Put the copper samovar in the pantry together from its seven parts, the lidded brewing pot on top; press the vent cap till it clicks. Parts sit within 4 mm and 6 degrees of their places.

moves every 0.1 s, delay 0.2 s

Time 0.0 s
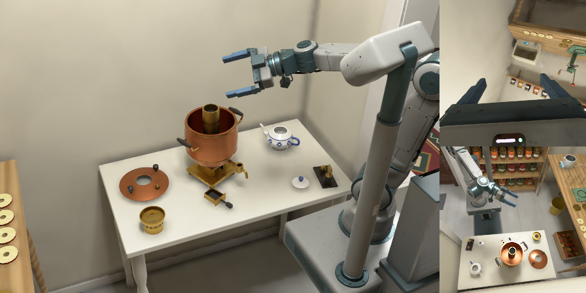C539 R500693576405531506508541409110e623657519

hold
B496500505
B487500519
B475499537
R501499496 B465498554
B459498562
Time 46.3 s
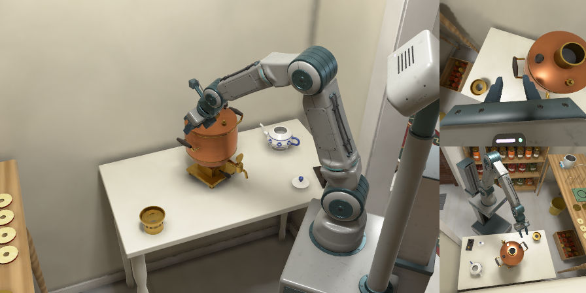C539 R471760598463585537569499572040e550662531

R478531461
R478535464499499499500
R478537466499499498500
R479539468498499498500
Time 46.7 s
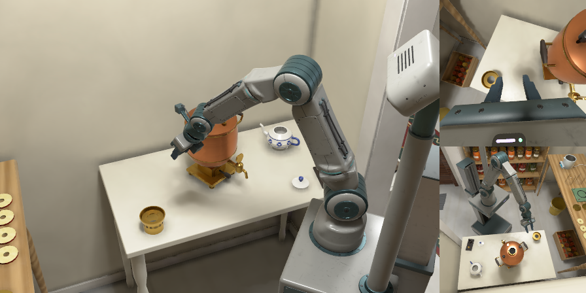C539 R461774581463586535569499573040e539666524

R480540471
R481542475499499499500
R481544477499499499500
R482543482498499499500
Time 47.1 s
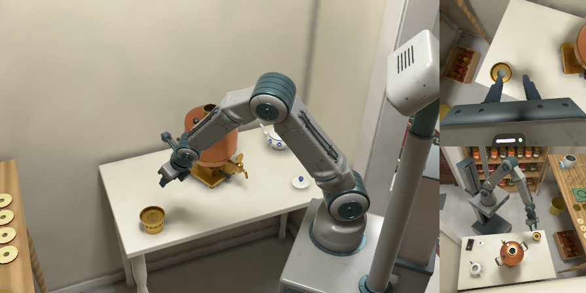C539 R452791569465588533568499574040e524675518

R485537488
R489528494
R493518498
R496509501
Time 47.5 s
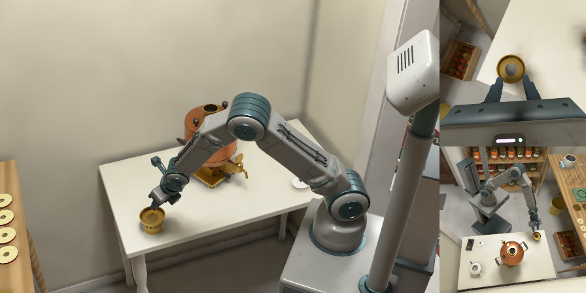C539 R446808563466589532567499574040e512686515

R499504501
hold
hold
hold
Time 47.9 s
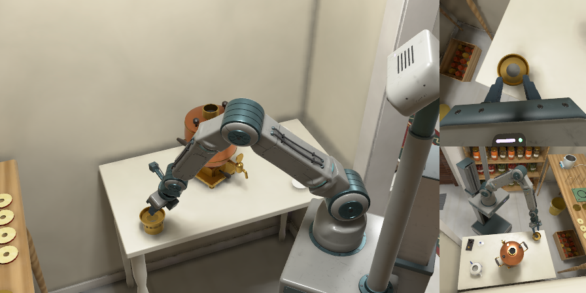C539 R445810563466589532567500574040e510688516

R499502501500500500540
R498504502500500500540
R496509504500500500540
R495513506500500500533
R493517508
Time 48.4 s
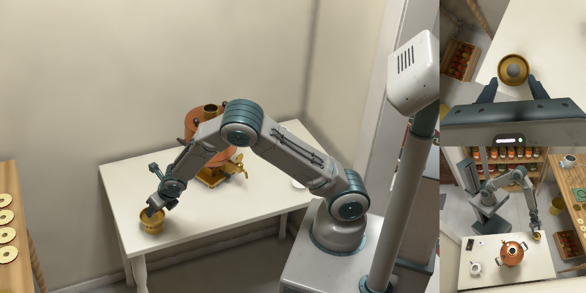C539 R444812564466589532567500574080e508690516

R492520508500499500500
R493519507
R494516506
R495512504
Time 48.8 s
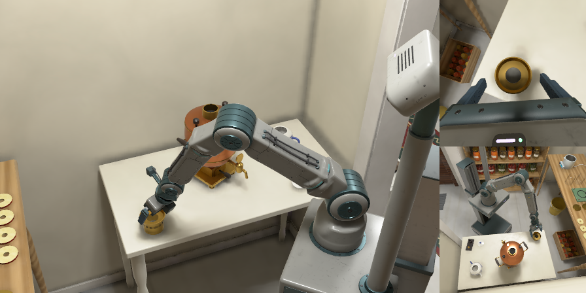C539 R440821567466589531567499575109e503697520

R496509504500500500500
R497507503
R498504501
R499502500
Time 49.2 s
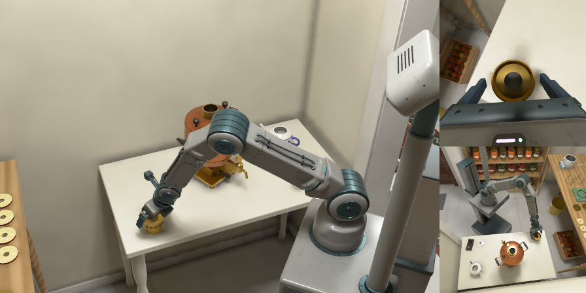C539 R439825569466589531567499575109e501701522

hold
hold
R500500500500500500460
R500500500500500500460
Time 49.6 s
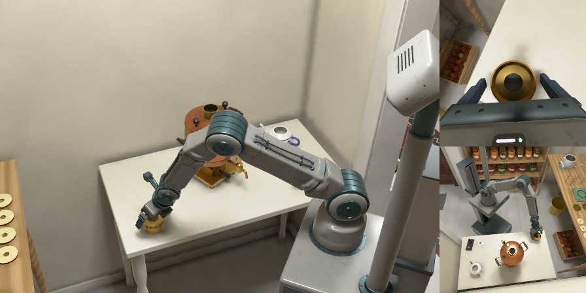C539 R438826569466589531567499575109e500701522

R500500500500500500460
R500500500500500500490
R500499500500500500490
R500494500500500500490
R501486501
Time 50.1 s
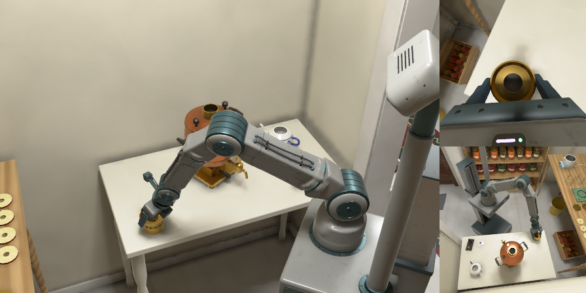C539 R438826569466589531567499575086e500701522

R503473504
R505462507
R509456512
R511454516
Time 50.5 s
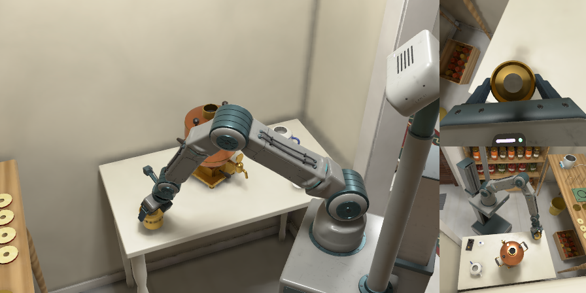C539 R439815571466589531566499575086e506694523

R513453519
R514453520
R514454521
R515455523
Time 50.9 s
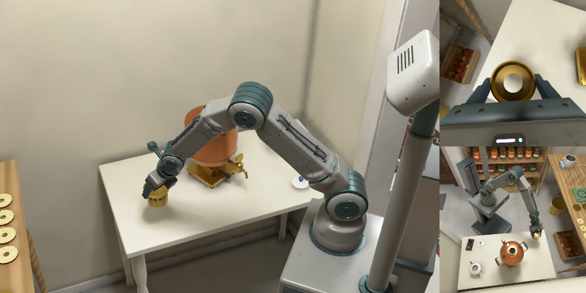C539 R445795578466589531567499575086e519680528

R516457524
R517457525
R517458525
R518459526
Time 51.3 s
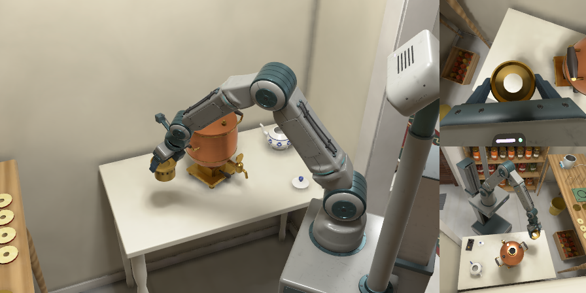C539 R452775589466589531567499575086e532671533

R519460528
R520461529
R521463531
R522465532
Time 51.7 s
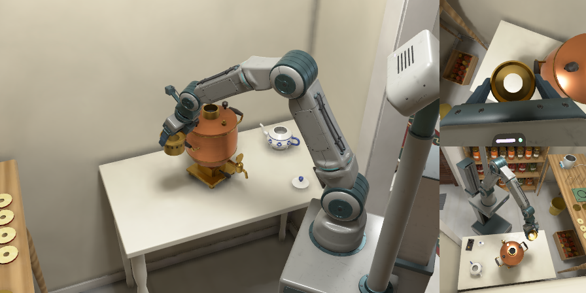C539 R460758600466589531566499575086e544665537

R523468534
R525471535
R526475537
R527480539
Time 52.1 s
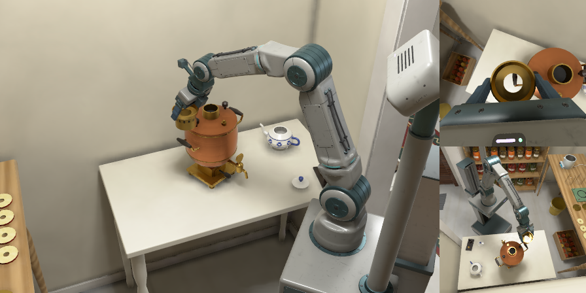C539 R470744615466589531566500575086e552663540

R528489540
R528499540
R523509532501501500500
R517517523
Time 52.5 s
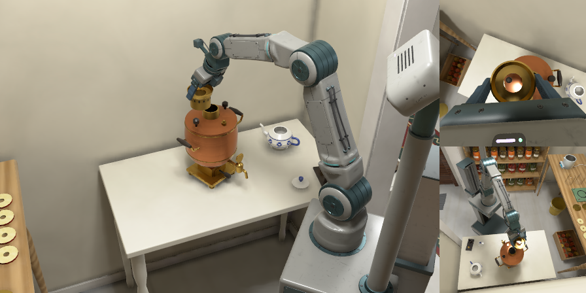C539 R483739632466589531566500575086e555664547

R509516512
R504512505
R501506501
hold
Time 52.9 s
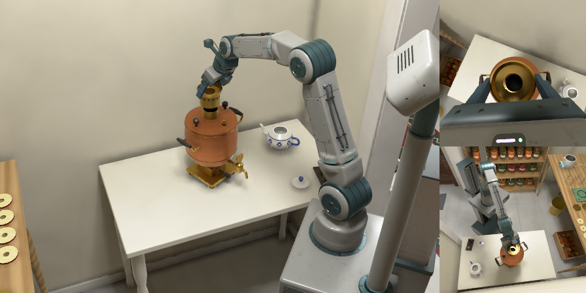C539 R487745639466589531567499574086e555666551

hold
R500500499
R500501499
R500502499500499500500
R501503499
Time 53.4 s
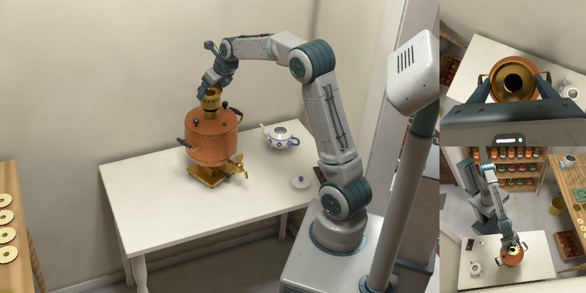C539 R487746638466589531567499574086e554666551

R501504499
R501504499
R501504498499500500500
R501504499
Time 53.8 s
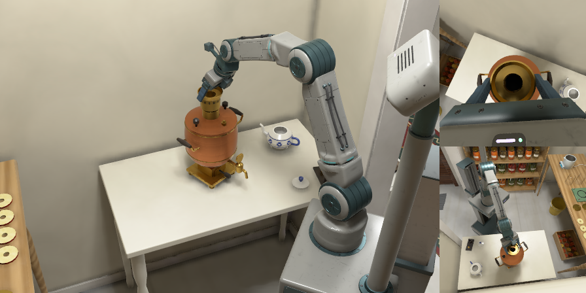C539 R488747638466589531566499575086e555666551

R500504500
R500505500
R500505500
R500505500
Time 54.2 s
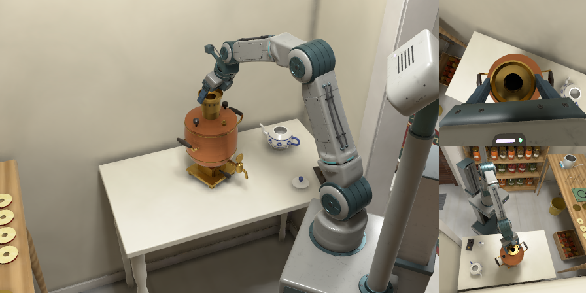C539 R488749638466589530566500575086e554666552

R500505500
R501505500
R501505500
R500505500
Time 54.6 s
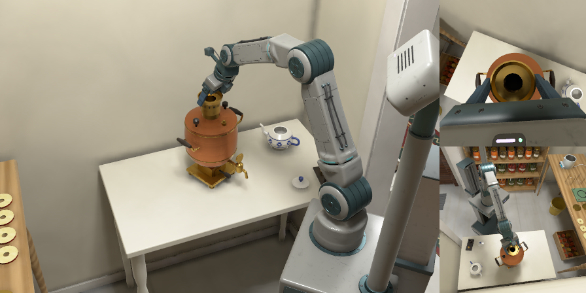C539 R488752638466589530566500575086e554667552

R500505500
R500505500
R500505500
R500505500
